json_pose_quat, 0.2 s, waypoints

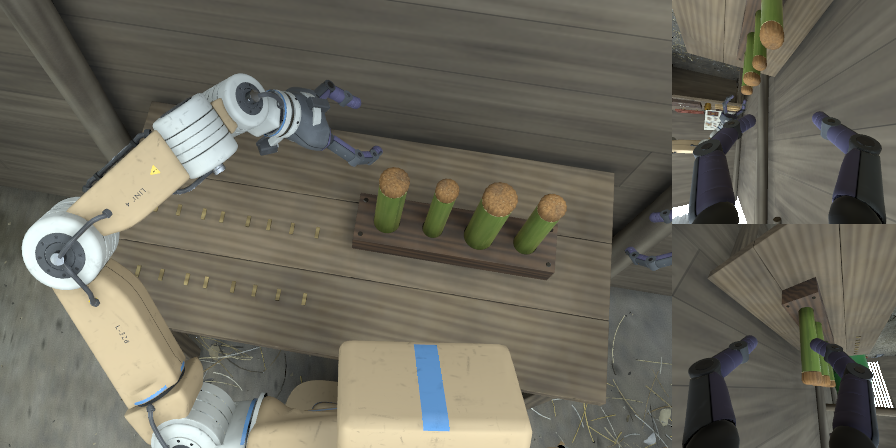R 476 -365 980, 30 55 -78, -87 49 1, 62, tips 0 -40 146, 0 39 146. L 479 128 1197, 37 -64 -67, 87 50 0, 67, tips 0 42 146, 0 -41 146. Base. Camera -6 85 2091, 35 6 -94, 17 -99 0
{"right": {"position": [0.476, -0.365, 0.980], "rotation": [0.287, -0.473, 0.815, 0.174], "gripper": 0.062, "thumb": [0.000, -0.040, 0.146], "index": [0.000, 0.039, 0.146]}, "left": {"position": [0.479, 0.128, 1.197], "rotation": [0.352, 0.458, 0.791, -0.203], "gripper": 0.067, "thumb": [0.000, 0.042, 0.146], "index": [0.000, -0.041, 0.146]}, "base": [0.000, 0.000, 0.000]}

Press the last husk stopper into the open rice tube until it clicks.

{"right": {"position": [0.476, -0.368, 0.977], "rotation": [0.285, -0.473, 0.816, 0.171], "thumb": [0.000, -0.039, 0.146], "index": [0.000, 0.040, 0.147]}, "left": {"thumb": [0.000, 0.042, 0.145], "index": [0.000, -0.042, 0.146]}}
